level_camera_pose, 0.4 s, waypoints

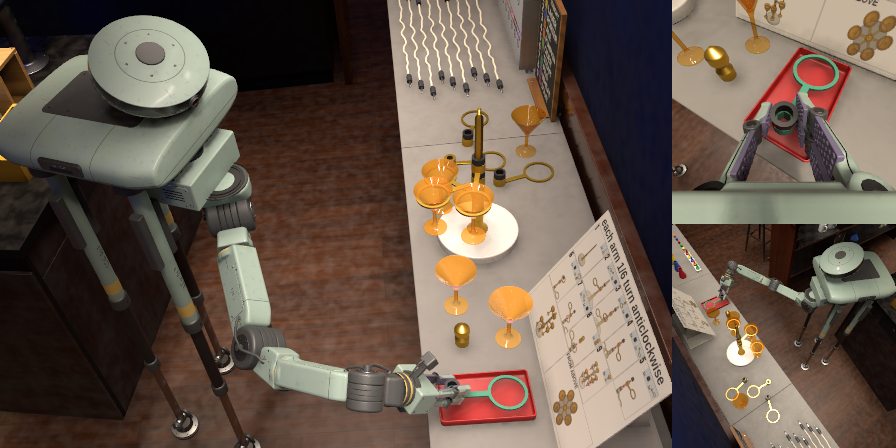R 75 1293 810, 67 64 38, 50 -1 -87, 29. Base. Camera 2209, -9 70 71, 99 12 0
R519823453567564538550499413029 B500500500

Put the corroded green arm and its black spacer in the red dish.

R519828453567564538550499413000
